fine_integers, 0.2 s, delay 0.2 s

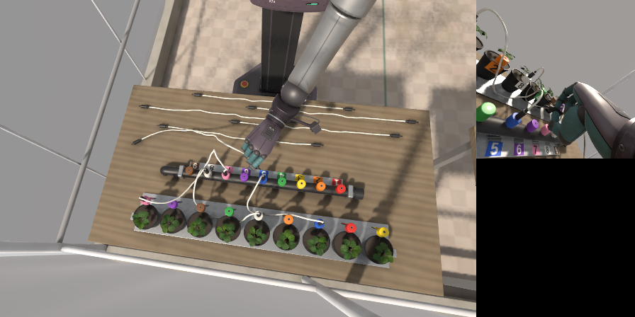R 633 -32 136, 43 -41 -80, 81 -23 55, 0, tips 18 37 105, 19 57 107, 7 45 63, -10 43 55, -22 42 50. Base. Camera 865 16 909, -30 -11 -95, -15 99 -7
63262,-3236,13572,20649,14304,1657,0,1818,3693,10516,1879,5729,10711,661,4483,6277,-991,4335,5521,-2176,4203,5021,0,0,0

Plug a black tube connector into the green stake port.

67981,-5001,15970,15164,16644,23,0,2216,6358,8474,2466,3137,8555,659,4481,6286,-1029,4330,5438,-2131,4196,5030,-3,0,0
